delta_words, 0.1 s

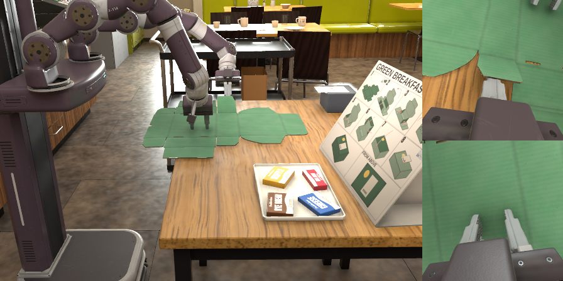R -49 500 1366, 2 86 51, 100 -1 -2, 40. L 56 486 1589, -1 71 -71, -100 0 1, 0. Base. Camera 520, -1 38 93, 100 2 0

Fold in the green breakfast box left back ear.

R left 1 down 11 tipright 1 open 1 L left 1 up 18 near 21 cw 1 open 1 B500500500
